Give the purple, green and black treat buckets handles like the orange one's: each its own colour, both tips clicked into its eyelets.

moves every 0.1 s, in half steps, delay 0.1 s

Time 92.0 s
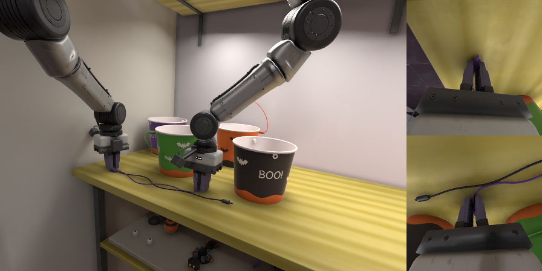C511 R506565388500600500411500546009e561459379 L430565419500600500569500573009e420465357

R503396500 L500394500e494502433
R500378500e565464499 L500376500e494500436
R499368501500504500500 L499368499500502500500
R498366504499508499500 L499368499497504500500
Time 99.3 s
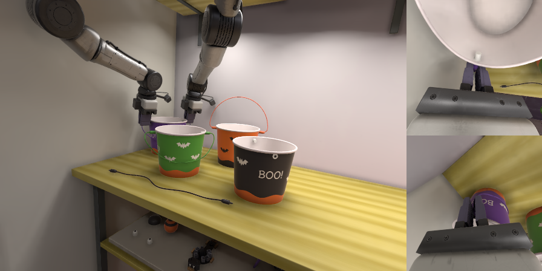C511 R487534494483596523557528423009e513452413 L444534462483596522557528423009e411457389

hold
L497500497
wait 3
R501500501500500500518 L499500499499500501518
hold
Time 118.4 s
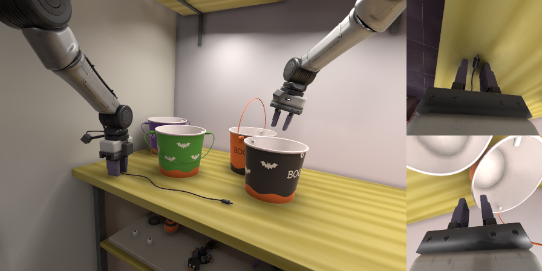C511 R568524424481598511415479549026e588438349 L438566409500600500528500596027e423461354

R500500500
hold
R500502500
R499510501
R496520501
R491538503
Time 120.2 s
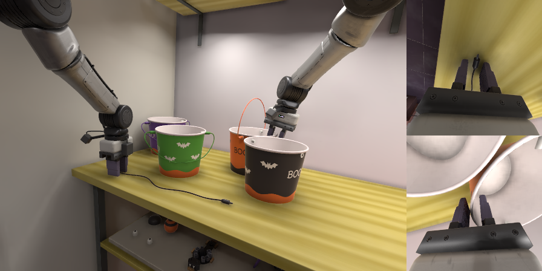C511 R565538425483598510415480549023e579443355 L438566409500600500528500596027e423461354

hold
R500500500500500500497
hold
R500500500500500500497
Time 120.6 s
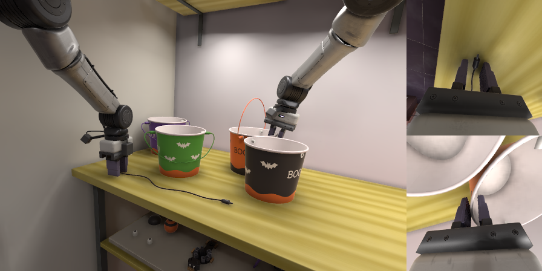C511 R565538425483598510415480549017e579443355 L438566409500600500528500596027e423461354

R500500500
R500500500500500500497
hold
R500500500500500500497
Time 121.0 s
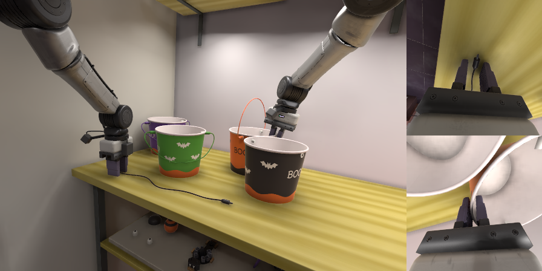C511 R565538425483598510415480549011e579443355 L438566409500600500528500596027e423461354

hold
R500500500500500500497
hold
hold
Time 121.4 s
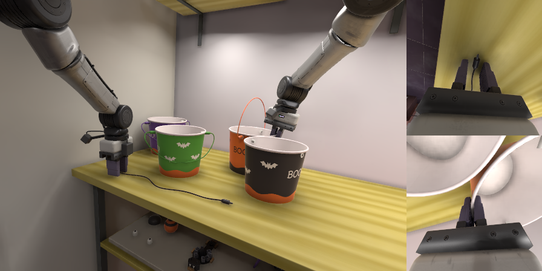C511 R565538425483598510415480549005e579443355 L438566409500600500528500596027e423461354

hold
R497494500500504500500
R493488501500512500508
R480488502500532500500
R463492505500552500500
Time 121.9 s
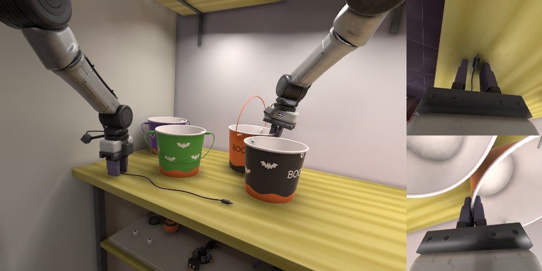C511 R564536425484598511418480554005e579443354 L438566409500600500528500596027e423461354

R448496506500564500500
R440498510501570501500
R437500518501572501500
R436500523500572500500
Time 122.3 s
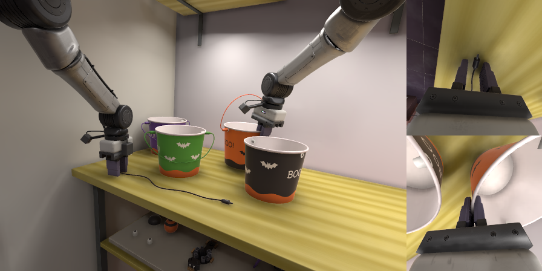C511 R555535426489598517446480582005e576447351 L438566409500600500528500596027e423461354

R436500528499570501500
R441500528500562500500
R454506524500550500500
R467512518500534500500
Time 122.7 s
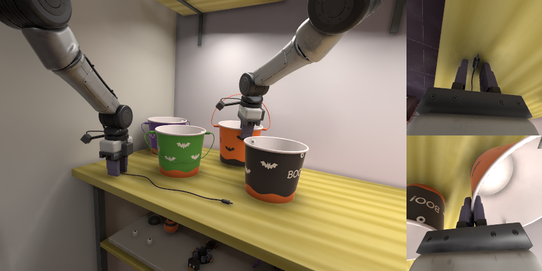C511 R541535433499598520495480598005e564453353 L438566409500600500528500596027e423461354

R484512510500518500500
R496508504
R500504500500502500500
hold
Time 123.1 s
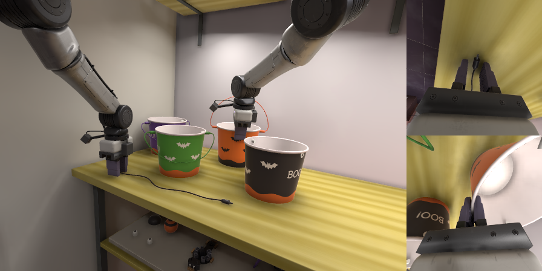C511 R538538434502598520507480598005e558455355 L438566409500600500528500596027e423461354

hold
hold
R501500501500500500521
hold
R500498500
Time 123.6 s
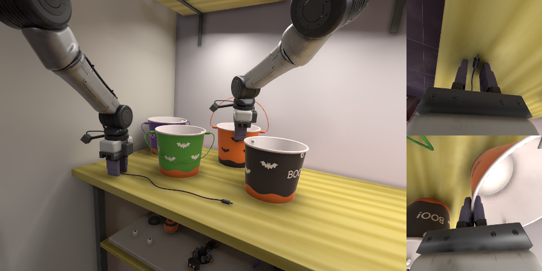C511 R538538434502598520507480598007e557455355 L438566409500600500528500596027e423461354

hold
hold
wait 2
R500494500
R500482500
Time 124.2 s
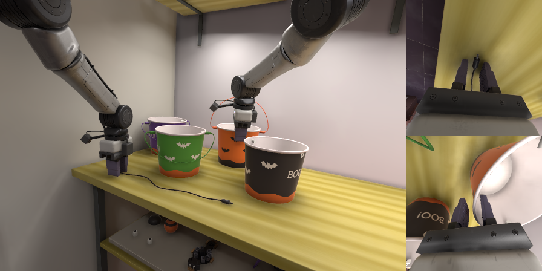C511 R538538434502598520507480598026e558455355 L438566409500600500528500596027e423461354

R500454500
R497428494
R491420467497504500500
R480428433493510501500
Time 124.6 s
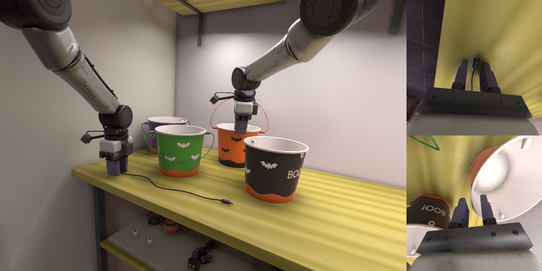C511 R537529434502598520507480598026e562454352 L438566409500600500528500596027e423461354

R468458400490516501500
R460486383489520503500
R456500373489522503500
R456502373489522503500
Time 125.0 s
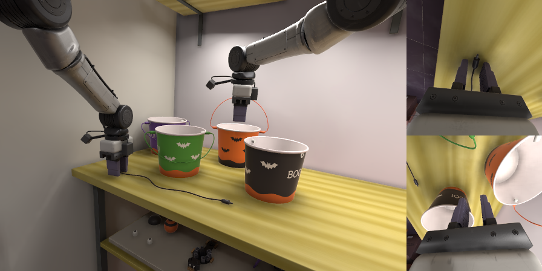C511 R532519416503599514517486597026e566456338 L438566409500600500528500596027e423461354

R457504375487520504500
R460512380489520505500e482506412
R464540390490518504500
R467570405491516503500
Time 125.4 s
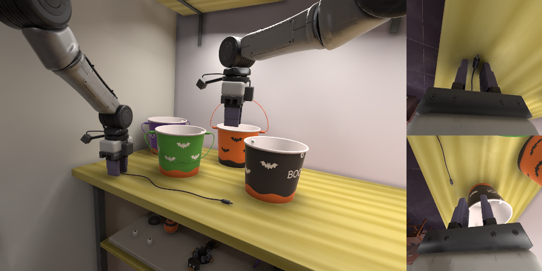C511 R523520390502600506532494595026e564458319 L438566409500600500528500596027e423461354

R473596429491512503500
R483606453494508503500
R492606474
R497594489
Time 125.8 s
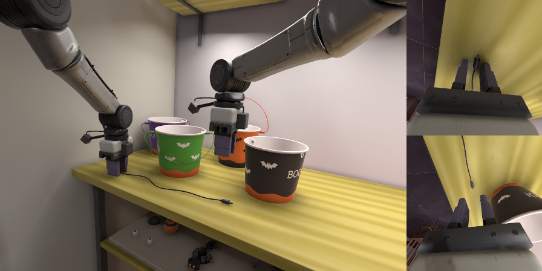C511 R518535375500600500540499592026e557460310 L438566409500600500528500596027e423461354

R499572499
R499550501
R500530500
R500514500
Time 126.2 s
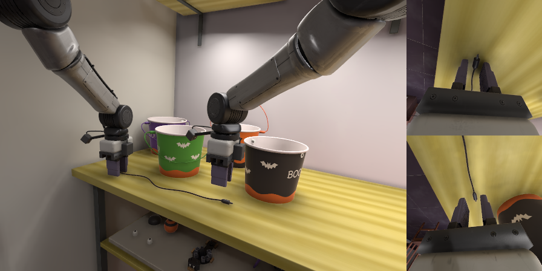C511 R517554373500600500541500591026e551462314 L438566409500600500528500596027e423461354

hold
hold
hold
hold
R500508500
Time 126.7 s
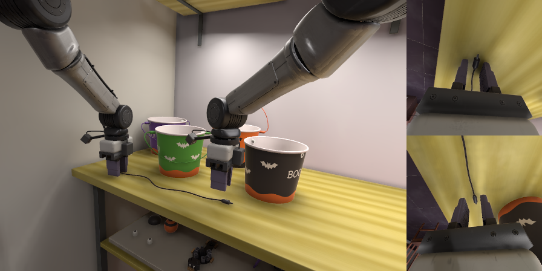C511 R517556373500600500541500591026e551462315 L438566409500600500528500596027e423461354

R500518500
R500530500
R500540500
R500540500
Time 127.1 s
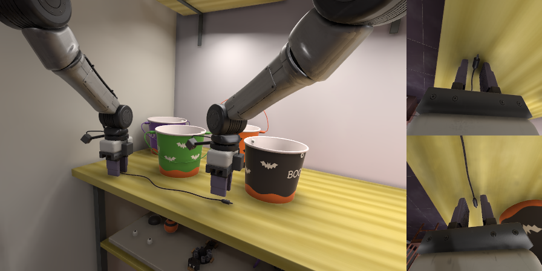C511 R518560373500600500541500591026e549463316 L438566409500600500528500596027e423461354

R500532500
R500518500
R500510500
hold
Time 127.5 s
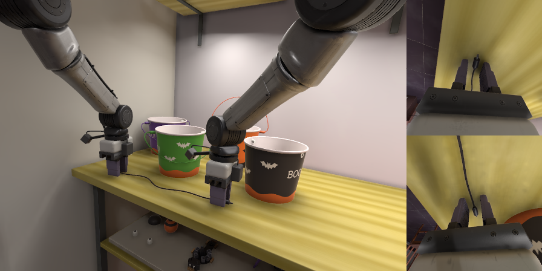C511 R517566373500600500541500591026e546464320 L438566409500600500528500596027e423461354

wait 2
R500502500500502500474 L500500500500500500473
hold
R499502499500500500500
hold
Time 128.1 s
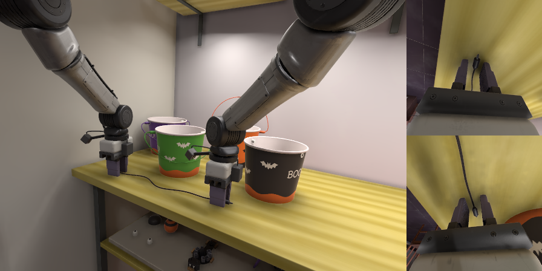C511 R517566373500600500542500591026e545464320 L438566409500600500528500596027e423461354

hold
L500500503
hold
hold
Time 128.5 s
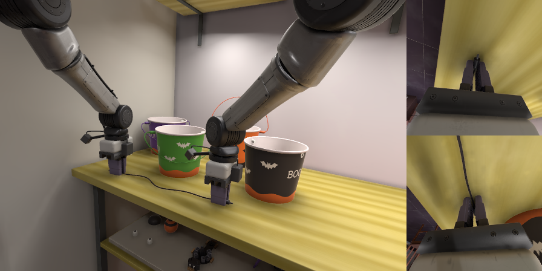C511 R517566373500600500541500591009e545464320 L438566409500600500528500596010e423461354

R500498500 L500496500
R500490500 L500490500
R500468500 L500468500
R500438500 L500438500
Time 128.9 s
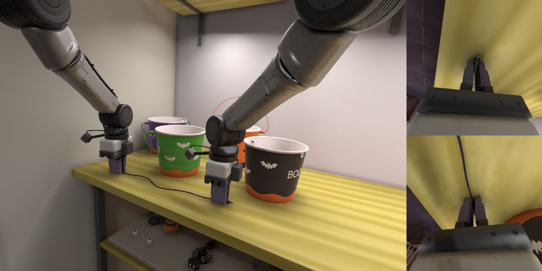C511 R517566373500600500541500591008e546464320 L438566409500600500528500596009e422461354

R501408499 L500408500e467478451
R501386499500502500500 L501388499e453474448
R507376493500512500500 L510376496500512500500e459472451
R519376485500530500500 L531378492499532499500e471476458
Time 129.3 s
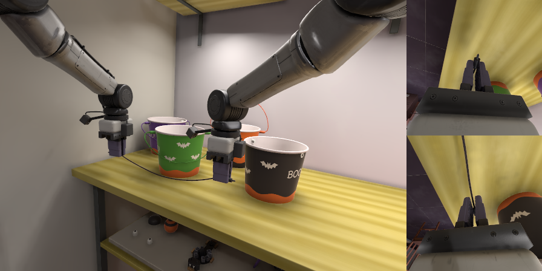C511 R517548373500600500542500591008e553461312 L438548410499600501528500596009e417457344

R536388474500554500500 L555390486499558499500e469484477
R546408464500578500500 L575408480500580500500e462494501
R553432460500592500500 L587432478500594500500e461506526
R555458462500596500500 L591458479500600500500e479516539
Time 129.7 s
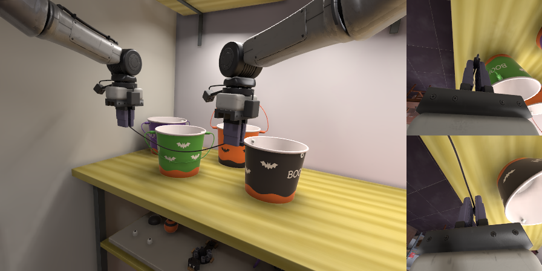C511 R522527369500600501565500576008e559456298 L445527408500600500554500584009e410453339

R553480466500598500500 L589478484499602499500e489524552
R552492467499598499500 L588490485499602499500
R550498471499598499500 L585498488500602500500
R547500477500598500500 L582500490500602500500
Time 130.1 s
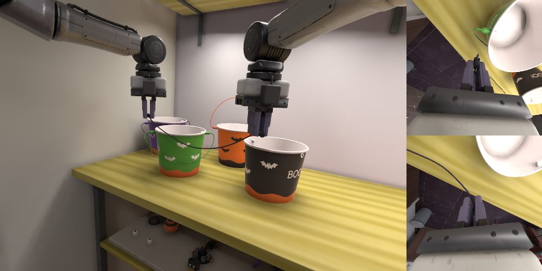C511 R535519361500600500600500509008e554452284 L466519403500600500598499519009e407458349

R547502480500598500500 L581500492499602499500
R544502483500598500500 L579500496499602499500
R541500485500598500500 L578500497500602500500
R540500490500598500500 L576500499500602500500
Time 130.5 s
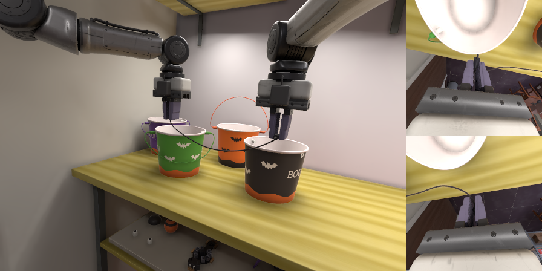C511 R543519357500600500586500449008e543452277 L481519402501600500590499457009e409463367

R538500494499598499500 L574500502500602500500
R537500498499596499500 L571500507499600499500
R534500501500596500500 L569500509499600499500
R532500502500598500500 L569500509500602500500
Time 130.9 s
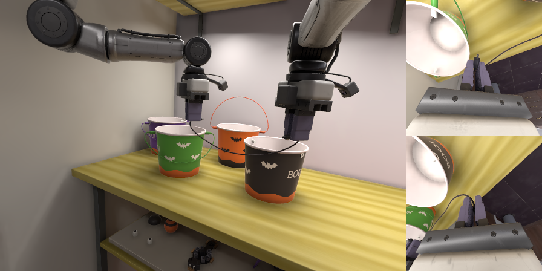C511 R552519355500600500524500403008e527455279 L498519402500600500529500404009e418466386

R530500508500596497500 L566500511500600500500
R528502512499594499500 L565500516500600500500
R525506515500590500500e448518570 L558506517499594499500
R522512515500582500500e459514567 L551510515499584499500
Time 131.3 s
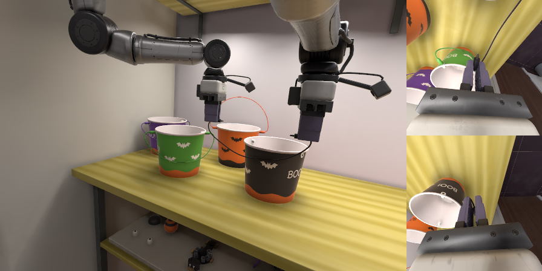C511 R559519356500600500456500410008e512459291 L512519405500600500458500409009e431464403

R517518512499564499500 L538518514500566500500
R510524510499544499500 L525524509500546500500
R507524507500524500500 L514522503500528500500
R503516503500510500500 L504516502
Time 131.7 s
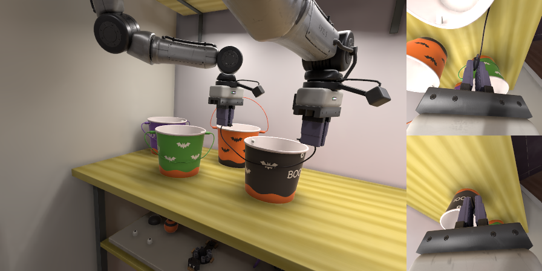C511 R562523359500600500420500441008e505461303 L521523407500600500420500440009e441460413

R501508499
L500504500
hold
hold
